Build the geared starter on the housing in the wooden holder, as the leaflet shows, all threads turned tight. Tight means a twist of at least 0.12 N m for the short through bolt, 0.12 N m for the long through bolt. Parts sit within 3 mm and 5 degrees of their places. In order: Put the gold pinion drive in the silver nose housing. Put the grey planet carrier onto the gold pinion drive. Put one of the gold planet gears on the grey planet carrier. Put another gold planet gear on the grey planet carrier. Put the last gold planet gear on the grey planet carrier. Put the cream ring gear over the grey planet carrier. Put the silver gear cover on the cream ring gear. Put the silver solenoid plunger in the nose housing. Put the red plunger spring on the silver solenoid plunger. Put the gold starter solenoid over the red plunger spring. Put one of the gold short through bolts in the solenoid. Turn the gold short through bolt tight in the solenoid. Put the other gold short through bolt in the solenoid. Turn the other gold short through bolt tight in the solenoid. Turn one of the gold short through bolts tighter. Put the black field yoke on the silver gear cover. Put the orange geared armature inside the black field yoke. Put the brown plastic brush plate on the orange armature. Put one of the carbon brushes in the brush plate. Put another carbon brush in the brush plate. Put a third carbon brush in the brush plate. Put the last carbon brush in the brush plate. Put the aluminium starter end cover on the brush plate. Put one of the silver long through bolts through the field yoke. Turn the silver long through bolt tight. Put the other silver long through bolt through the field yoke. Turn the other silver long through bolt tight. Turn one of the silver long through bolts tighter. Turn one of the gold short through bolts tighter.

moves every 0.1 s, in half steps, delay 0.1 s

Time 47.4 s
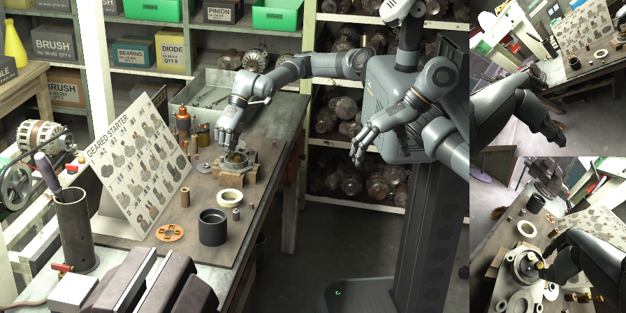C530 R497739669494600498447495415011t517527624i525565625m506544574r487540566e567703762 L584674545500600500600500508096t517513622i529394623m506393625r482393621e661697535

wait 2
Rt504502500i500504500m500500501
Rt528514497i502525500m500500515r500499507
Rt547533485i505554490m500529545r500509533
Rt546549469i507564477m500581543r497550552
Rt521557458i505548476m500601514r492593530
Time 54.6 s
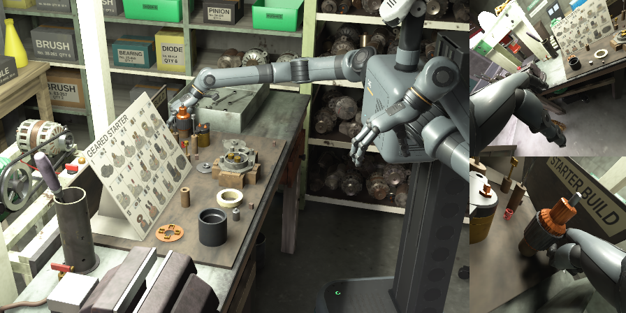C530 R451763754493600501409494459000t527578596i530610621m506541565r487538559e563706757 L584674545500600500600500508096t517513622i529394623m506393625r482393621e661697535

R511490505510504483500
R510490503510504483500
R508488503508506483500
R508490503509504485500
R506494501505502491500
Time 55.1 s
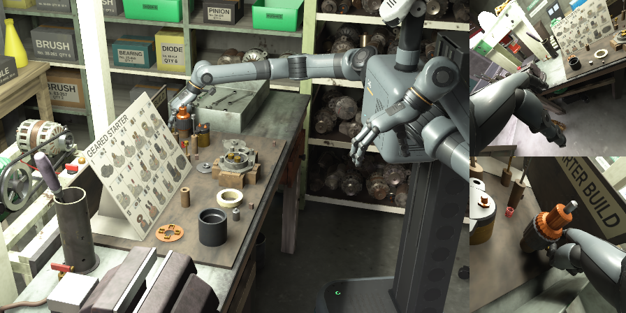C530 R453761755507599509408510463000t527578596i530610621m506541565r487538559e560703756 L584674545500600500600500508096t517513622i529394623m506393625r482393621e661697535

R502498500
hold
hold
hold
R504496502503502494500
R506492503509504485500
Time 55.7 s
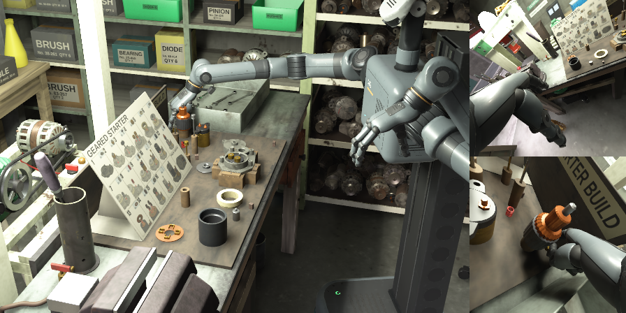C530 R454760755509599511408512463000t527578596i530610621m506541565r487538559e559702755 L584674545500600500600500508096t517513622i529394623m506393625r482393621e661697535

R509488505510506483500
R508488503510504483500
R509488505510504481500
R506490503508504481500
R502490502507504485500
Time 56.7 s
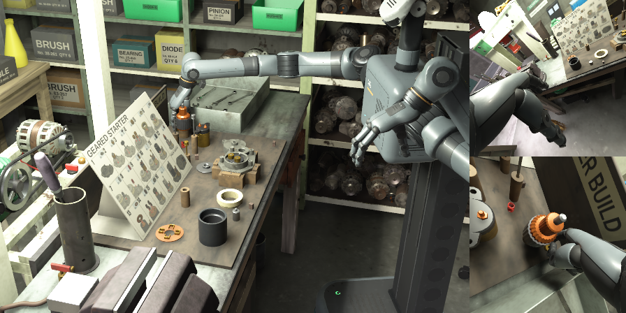C530 R457756757533592521412538472000t527578596i530610621m506541565r487538559e550696744 L584674545500600500600500508096t517513622i529394623m506393625r482393621e661697535

R504482502
R508462503
R511450505
R511448505
R509452505e508476519
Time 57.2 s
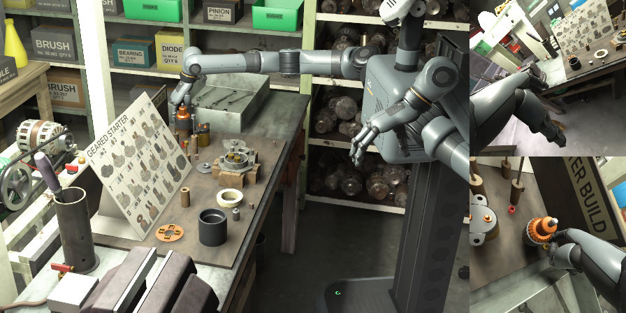C530 R458749758533592521412538472000t527578596i530610621m506541565r487538559e552694748 L584674545500600501600500508096t517513622i529394623m506393625r482393621e661697535

R506462503
R504476502
hold
hold
hold
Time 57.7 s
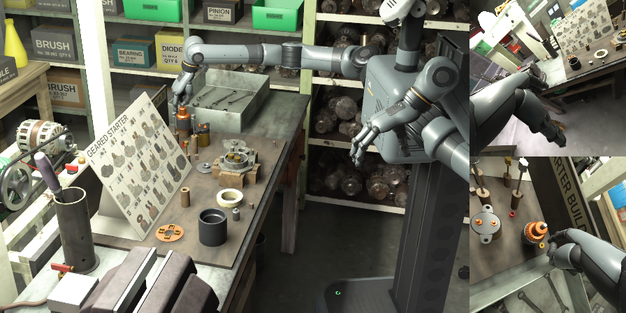C530 R460741758533592521412538472000t527578596i530610621m506541565r487538559e553690751 L584674545500600501600500508096t517513622i529394623m506393625r482393621e661697535

Rt499498502
Rt496484515i500498501m500500502r500500501
Rt494462526i500497502r500501503
Rt490427526i499496503m500501505r500501504
Rt493431514m500503507r500501505
Rt497450502m500502507r500502504
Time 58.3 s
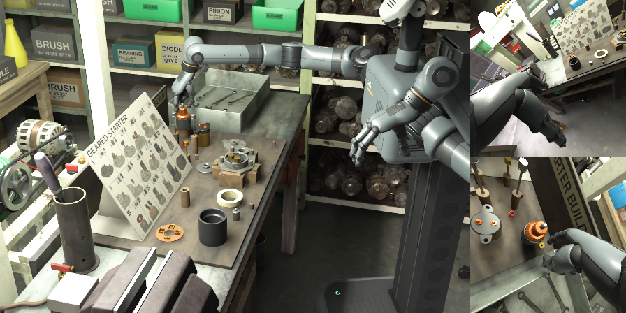C530 R460741758533592521412538472015t521543622i529608622m506541567r487538562e553690751 L584674545500600500600500508096t517513622i529394623m506393625r482393621e661697535

Rt499471495m500502505r500502503
Rm500501503r500501502
hold
hold
hold
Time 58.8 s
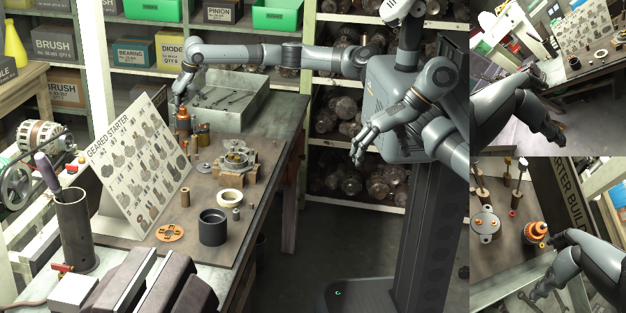C530 R460741758533592521412538472071t517487622i529606624m506544575r487540567e553690751 L584674545500600500600500508096t517513622i529394623m506393625r482393621e661697535

R500484500t500505502i499490502
R500466500t500511502i499484502
R500458500t500511502i499485501
R500458500t500512501i499490500
R502458502i499491499
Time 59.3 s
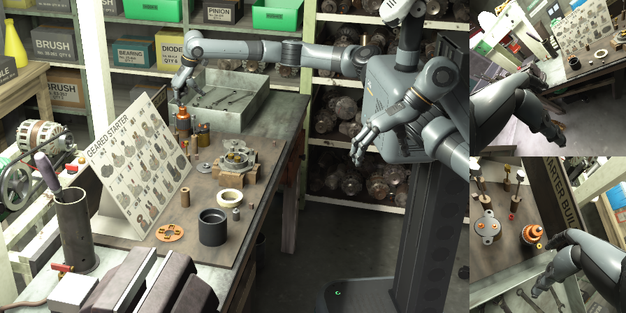C530 R460735758533592521412538472054t517496624i527590625m506544575r487540567e553688751 L584674545500600500600500508096t517513622i529394623m506393625r482393621e661697535

R500458500i499490500
R500458500t500504498i499489500
R498462498500502502500t500507499i499488500
R494470497497504508500t500509500i499488500
R490482497495508513500t499510500i499492500
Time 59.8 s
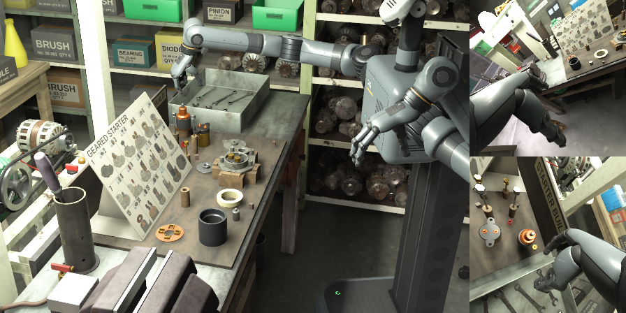C530 R459724758532593521411537473035t517508624i526574625m506544575r487540567e552684751 L584674545500600500600500508096t517513622i529394623m506393625r482393621e661697535

R488498497493510515500t499510500i499494500
R486512495494510517500t500509500
R486522495494512517500t500510500
R486522495494512519500t500500499i500497500
R486524495494510519500t500504499i499494498m500500499r500500499
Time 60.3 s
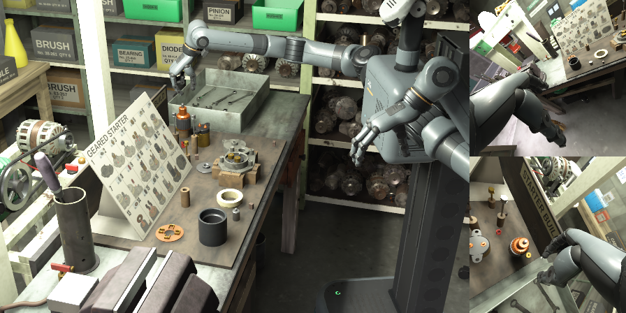C530 R455726757519597513404522480017t517522624i525566625m506544575r487540567e556687755 L584674545500600501600500508096t517513622i529394623m506393625r482393621e661697535

R486526495496510518500t500504500i500500499m500499500r500501500
R486526495496512518500t500504500i500502500m500500501
R485526493496510518500t500504500m500500501r500500501
R485526493496510518500i500498500m500501500r500499500
R487528495496510518500i500500501e515514515
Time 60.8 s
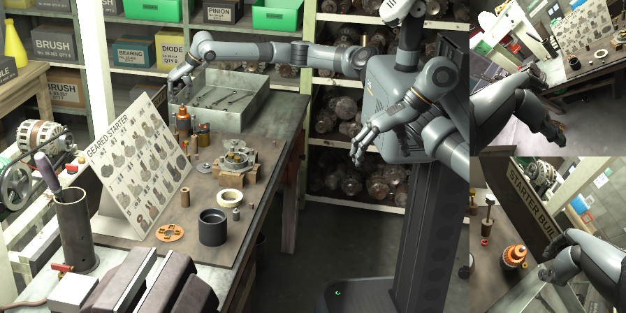C530 R451733755504600508401504489013t517526623i525565625m506544575r487540567e562692760 L584674545500600501600500508096t517513622i529394623m506393625r482393621e661697535

R490534497496510516500t500502500i500498500m500500499
R492538497497508512500t500501500i500502500
R493540495499504508500i500501500
R496540498
R498542500500502502500
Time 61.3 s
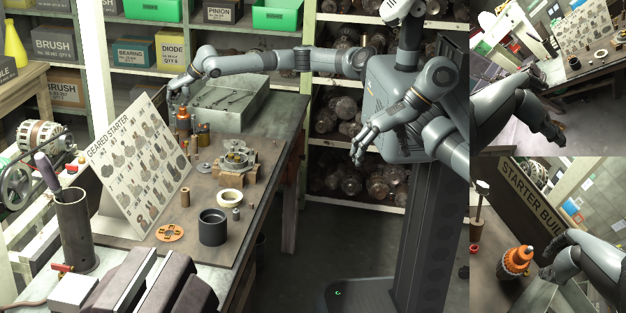C530 R448742754493600505400493496011t517528623i525565625m506544574r487540566e565697762 L584674545500600500600500508096t517513622i529394623m506393625r482393621e661697535

R498540500
R500540500
R500536500
R500522500
hold
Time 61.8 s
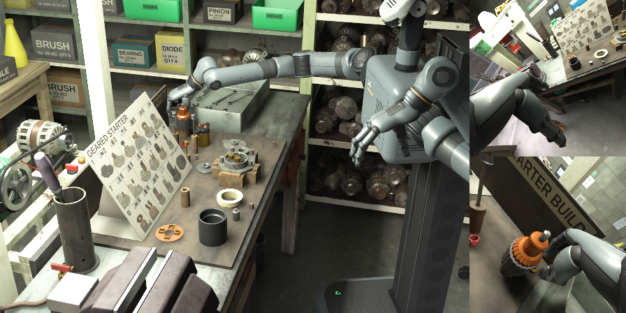C530 R448752754492600505400493497011t517528623i525565625m506544574r487540566e565702761 L584674545500600500600500508096t517513622i529394623m506393625r482393621e661697535

hold
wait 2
R502514500
R504528498500498500500
R504532498
R502526500
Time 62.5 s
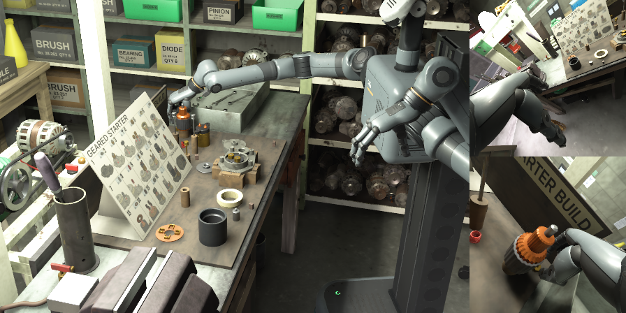C530 R448755754492600505400492496011t517528623i525565625m506544574r487540566e565703760 L584674545500600500600500508096t517513622i529394623m506393625r482393621e661697535

R500524500
R500522500
R500514500
hold
hold
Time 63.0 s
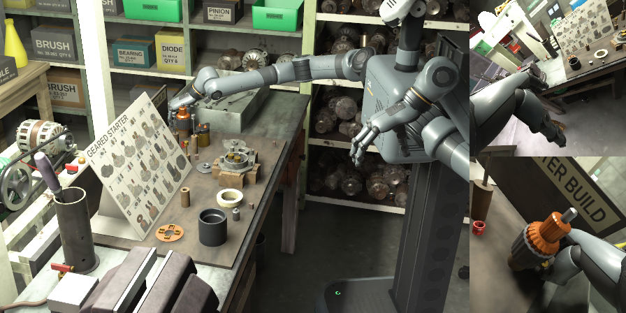C530 R448761753492600505400492496011t517527623i525565625m506544574r487540566e565706759 L584674545500600500600500508096t517513622i529394623m506393625r482393621e661697535

Rt500504501i499494500
hold
Rt500505500i499494500
Rt500503499i500497499
Rt501506498i500494498r500501499
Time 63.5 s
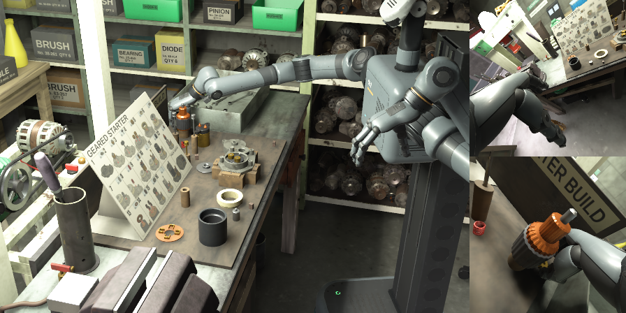C530 R448761753492600505400492496007t517529624i525561626m506544574r487540566e565706759 L584674545500600501600500508096t517513622i529394623m506393625r482393621e661697535

Rt501510497i499490496m500500497r500500497
Rt502512497i499489496
Rm500500497r500500497
R500488500m500500497r500500497
R500466500m500500497r500500497
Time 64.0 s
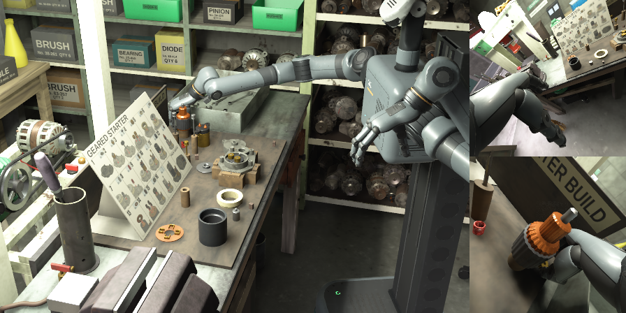C530 R448761753492600505400492496005t516531623i525560625m506544572r487540563e565706759 L584674545500600501600500508096t517513622i529394623m506393625r482393621e661697535

R498432500t503511497m500500497r500500497
R500402500e501456516
R505384491500496500500m500500497r500501497
R514380479500488500500
R526392459500474500500
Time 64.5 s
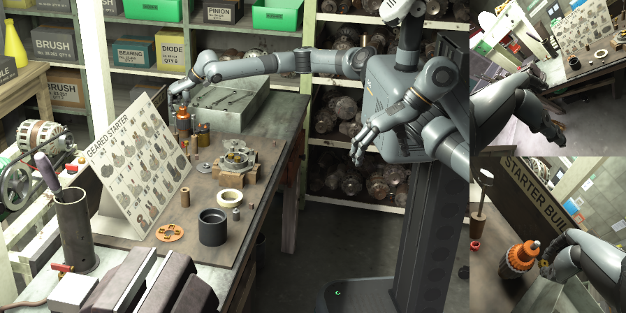C530 R449742753492600505400492495005t516531623i525560625m506544568r487540559e566698763 L584674545500600500600500508096t517513622i529394623m506393625r482393621e661697535

R542412438500458500500m500500497r500501499
R557442418500446500500
R563472406500438498500
R567494399500434498500m500501499r500501499
R567510399498432498500e515502509
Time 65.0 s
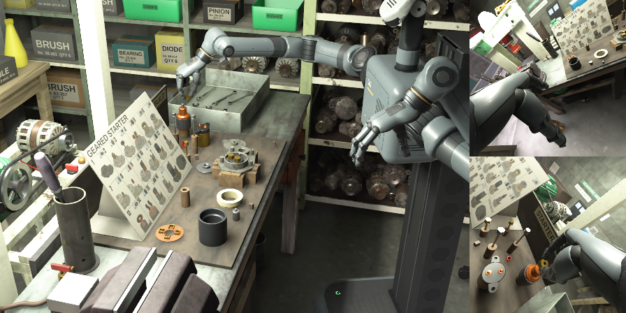C530 R460722735490599502410492457005t516531623i525560625m506544564r487542557e572690768 L584674545500600500600500508096t517513622i529394623m506393625r482393621e661697535

R567514401498434498500e506504503
R567516399500434498500
R567514397500434498500
R567514397498434498500
R567516397498432498500
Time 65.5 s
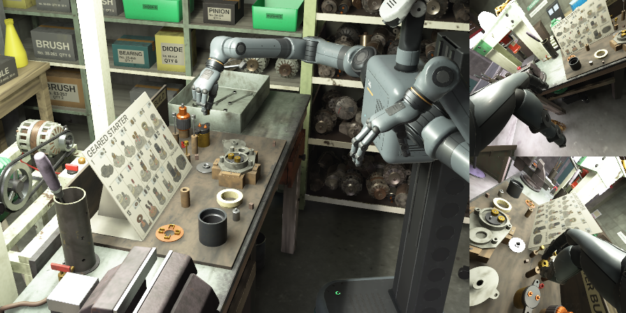C530 R478725709491600497451493413005t516531623i525560625m506545563r486543556e572692768 L584674545500600500600500508096t517513622i529394623m506393625r482393621e661697535

R567516399498432500500
R567514397500434498500
R567514397500434498500e458518458
R560524408500440498500
R549542425500452500500
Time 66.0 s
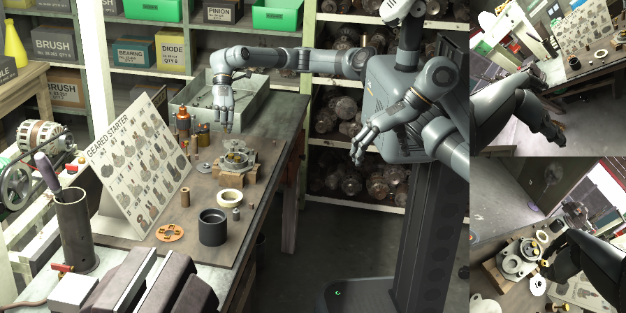C530 R496728681496600492510493401005t516531623i525560625m506545563r486543556e563698760 L584674545500600500600500508096t517513622i529394623m506393625r482393621e661697535

R533550449498468500500
R516546478498484498500
R506534495
R500516500500500500500t504511497
hold
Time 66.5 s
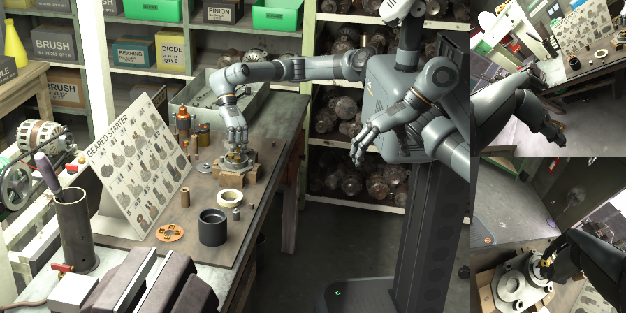C530 R504739670499600491535492407005t516531623i525560625m506545563r486543556e559704753 L584674545500600500600500508096t517513622i529394623m506393625r482393621e661697535

hold
hold
hold
R502504500
R504508500502502500500
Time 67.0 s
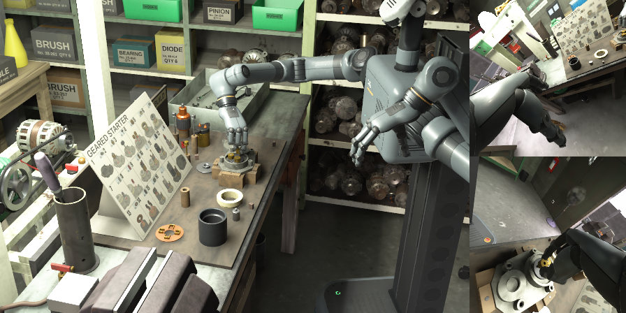C530 R504740670498600491535492407005t516531623i525560625m506545563r486543556e559705753 L584674545500600500600500508096t517513622i529394623m506393625r482393621e661697535

R502510500
R500512500
R500514500
R502512502
hold
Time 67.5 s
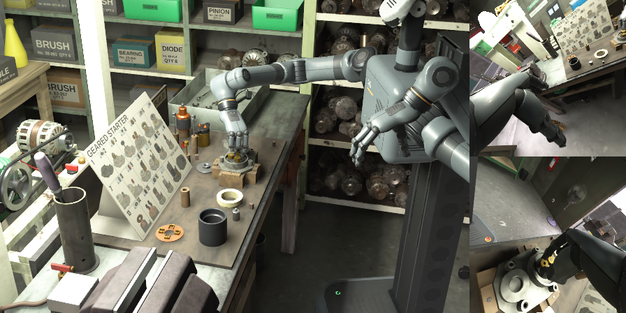C530 R504743670498600492534493406005t516531623i525560625m506545563r486543556e559706753 L584674545500600500600500508096t517513622i529394623m506393625r482393621e661697535

R500500500
hold
hold
R500500500
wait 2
Rt502506499i500495499
Rt499500500i500499500
Rt500499500i500501500
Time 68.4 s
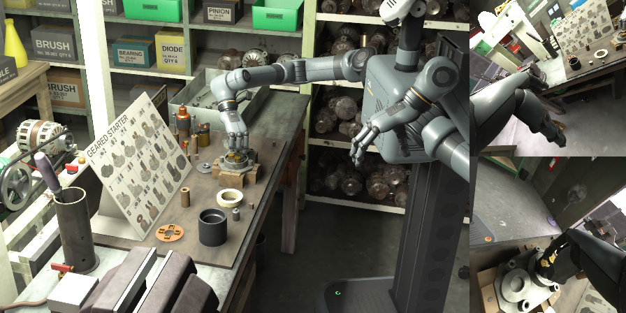C530 R505743670498600492534493406006t516531623i525560625m506545563r486543556e560706753 L584674545500600500600500508096t517513622i529394623m506393625r482393621e661697535

Rt500498500i500501500
Rt501498500i500502500
Ri500502500
Rt500499500
Ri500502500m500499504r500499504
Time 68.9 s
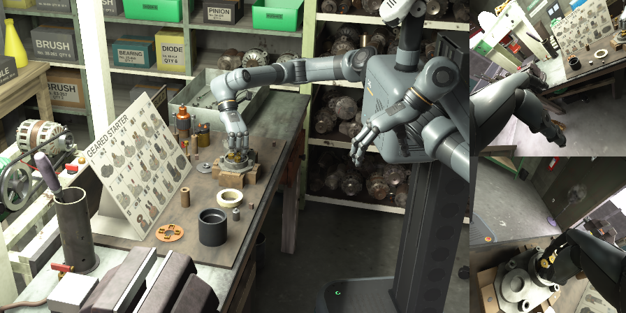C530 R505743670498600492534493406010t516528624i525563625m506545563r486543556e560706753 L584674545500600500600500508096t517513622i529394623m506393625r482393621e661697535

Rm500500506r500498506
Rt501500500m500501507r500498508
R500492500m500500506
R500476500m500500505r500500504
R500472500m500499504
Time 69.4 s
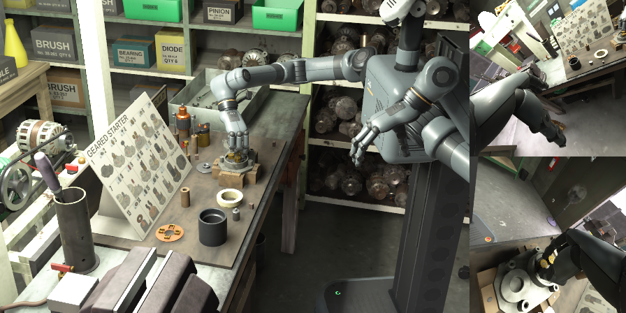C530 R505742670498600492534493406011t517528624i525565625m506545571r487540565e560706753 L584674545500600500600500508096t517513622i529394623m506393625r482393621e661697535

hold
Rr500500501
Rm500500501
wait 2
Rt500499500i500503500m500500501
Rt499491501i501513502m500501511
Rt499476502i502523502m500510531
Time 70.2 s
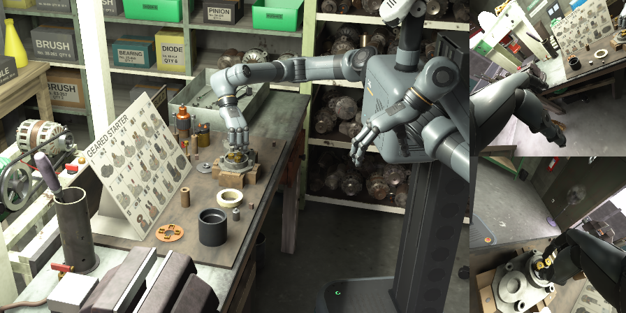C530 R505739670498600492534493406011t517528624i525565625m506544575r487541567e559705753 L584674545500600500600500508096t517513622i529394623m506393625r482393621e661697535

Rt500469500i503534499m500538546
Rt501469497i503526497m500560537
Rt501480496i502517496m500553518
Ri501508497m500526501
Ri500504499m500510499
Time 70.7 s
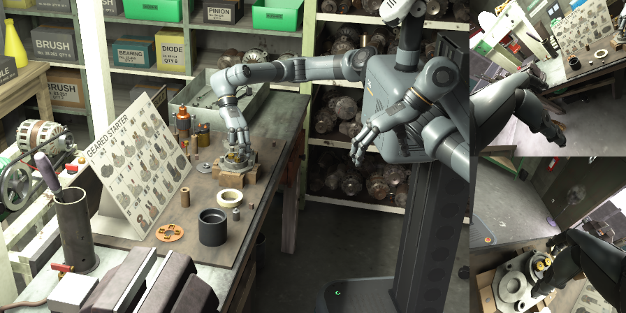C530 R505739670498600492534493406092t517491623i529602625m506597626r487541567e559705753 L584674545500600500600500508096t517513622i529394623m506393625r482393621e661697535

hold
hold
hold
hold
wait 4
R497486484500506500500t500506502i500497501m500497500
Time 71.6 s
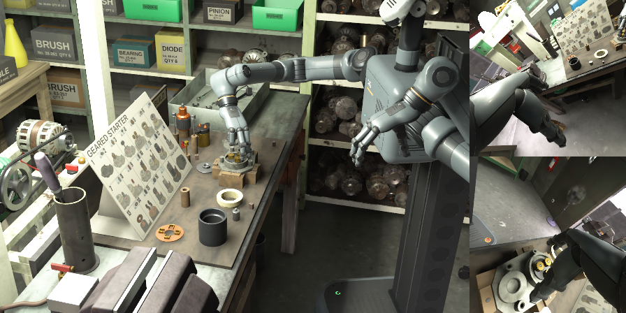C530 R505739670498600492534493406096t517487622i529606623m506607625r487541567e559705753 L584674545500600500600500508096t517513622i529394623m506393625r482393621e661697535

R493476465502516498500i500496501m500495500
R487484429504532498500i500496501
R482502397506548497500t500503501m500501500
R480510377506558497500t500506501i500497501m500499500r500500499
R478518373506560497500t499500500i500499500m500498500r500499500
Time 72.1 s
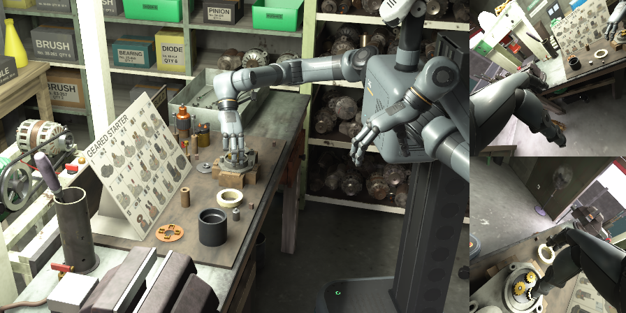C530 R501737653499600496507496400093t517494624i529601625m506603625r487541567e554704747 L584674545500600500600500508096t517513622i529394623m506393625r482393621e661697535

R482544389504552498500t500501500i500498500m500498500
R486568413502542500500t500504501i500497500m500497500r500500498e482524441
R491572449500526500500t500498500i500501500m500499500r500501500
R496560478
R500538496
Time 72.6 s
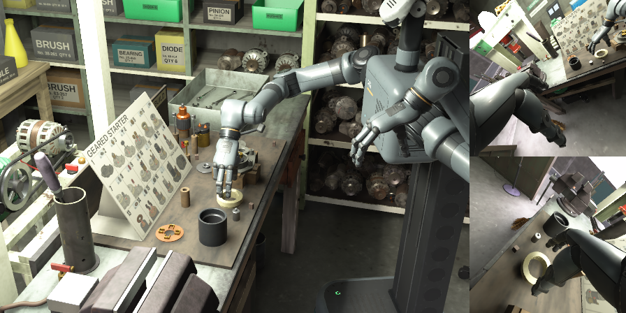C530 R497751630500600500470500404088t517496624i528600625m506600625r487540566e548709731 L584674545500600501600500508096t517513622i529394623m506393625r482393621e661697535

Rr500500501
hold
Ri500499500
hold
hold
R500510500500502500500
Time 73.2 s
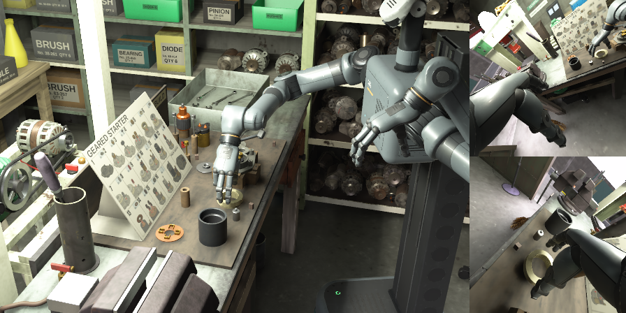C530 R497754630500600499470499404091t517493624i528600625m506600625r487541567e549711731 L584674545500600501600500508096t517513622i529394623m506393625r482393621e661697535

R500520500
R502522498
R502518498
R500510500
hold
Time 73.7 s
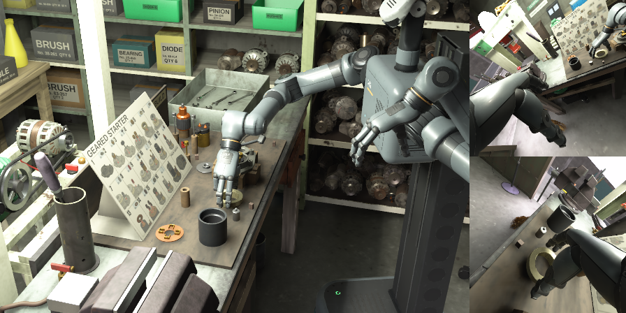C530 R498758630500600499470499405091t517493624i528600625m506600625r487541567e549713731 L584674545500600501600500508096t517513622i529394623m506393625r482393621e661697535

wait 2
R500500500t500505500i500496500m500495500
hold
Ri500496500m500495500
Rt500503500i500497500m500495500
Rt500504500i500497500m500495500
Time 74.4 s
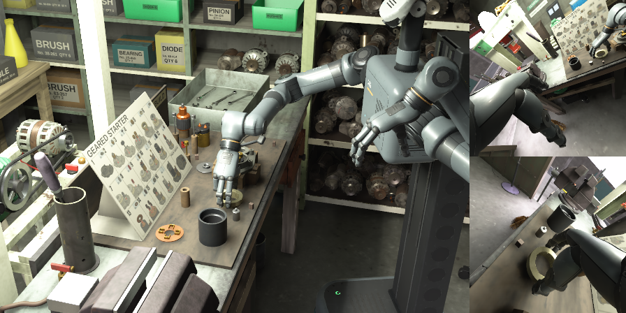C530 R497758630500600499470499405081t517498624i528595625m506595625r487541567e549713730 L584674545500600500600500508096t517513622i529394623m506393625r482393621e661697535

Rt500504500i500497500m500495500
Rt500504500i500497500m500495500
Rt500499500i500497500m500500499
Rt500503500i500501500m500499500
Rt500511501i500497501m500496500r500500498
Rt501520501i500493501m500491500r500500497
Rt501521500i499490500m500489499
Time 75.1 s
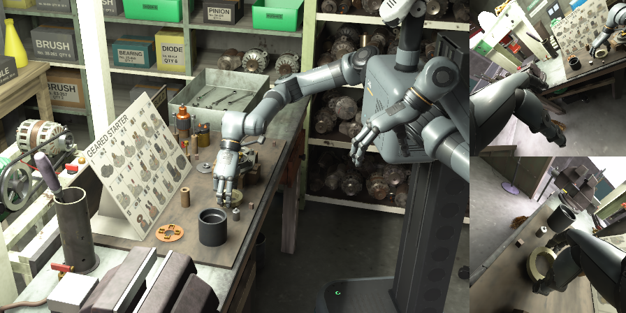C530 R497758630500600499470499405075t517501624i528592625m506591625r487541567e549713730 L584674545500600500600500508096t517513622i529394623m506393625r482393621e661697535

R500488502r500500497
R500468504r500500497
R504444518
R506428544r500500497
R509424571
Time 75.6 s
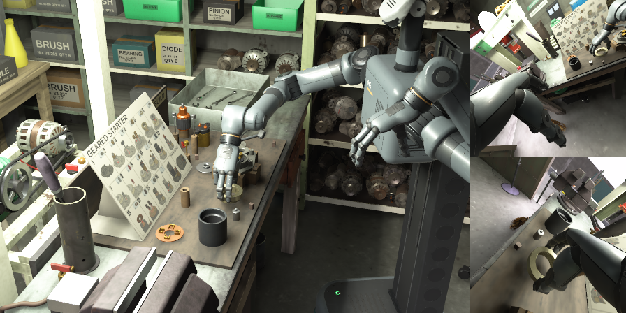C530 R498752631500600499470499405072t517503624i528591625m506591624r487541562e549711732 L584674545500600501600500508096t517513622i529394623m506393625r482393621e661697535

R512432589
R513440599r500501497
R514440601
R513456595
R512482585e544474560
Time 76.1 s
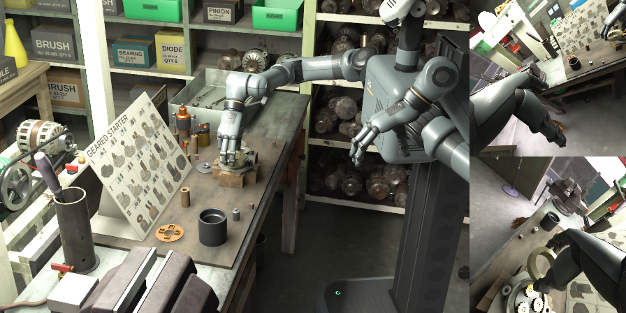C530 R501733657499600499469498405072t517503624i528591625m506591624r487542557e559701754 L584674545500600501600500508096t517513622i529394623m506393625r482393621e661697535

R508510564r500501499
R503526532
R501528508
hold
hold
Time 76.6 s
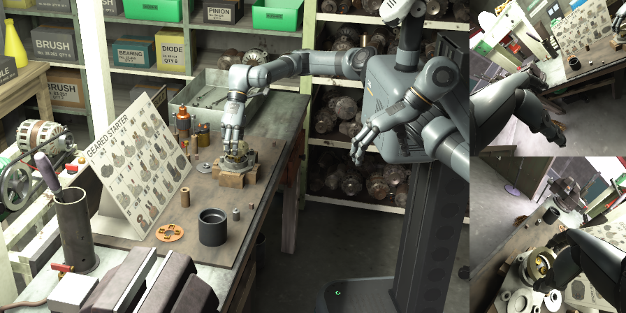C530 R502736668500600499470499405072t517503624i528591625m506591624r486543556e564700760 L584674546500600500600500508096t517513622i529394623m506393625r482393621e661697535

hold
R500500502
hold
hold
hold
R502502500500498504500
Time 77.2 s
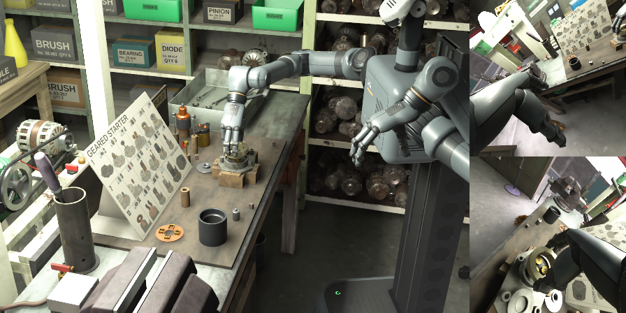C530 R502736668500600499470499405072t517503624i528591625m506591624r486543556e564700760 L584674545500600500600500508096t517513622i529394623m506393625r482393621e661697535

R502506500501498506500
R502512500500500504500
R500514500
R500514500
R500514500
